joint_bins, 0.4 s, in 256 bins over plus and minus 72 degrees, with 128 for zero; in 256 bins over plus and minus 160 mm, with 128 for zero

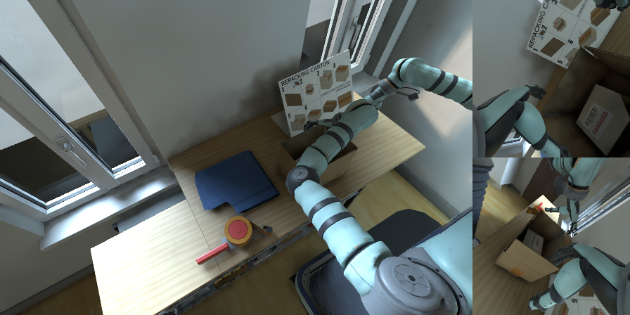R joints 54 61 -39 91 126 -86 -18, 502 -230 258, 0 0 -100, 26 97 0, 72, tips 13 -3 104, 18 82 106, 3 82 105. L joints 78 14 -61 82 89 -138 118, 504 -14 248, -10 32 -94, -99 -6 9, 81, tips 13 26 94, 18 -105 94, 3 -106 95. Torso joints 328. Base. Camera 140 478 983, 51 -21 -83, -48 -88 -7

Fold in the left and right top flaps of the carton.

127 127 128 128 127 129 127 255 128 125 127 128 131 127 128 131 128 119 138 135 142 113 151 91 255 128 122 131 128 135 132 128 135 133 128 128 128 128
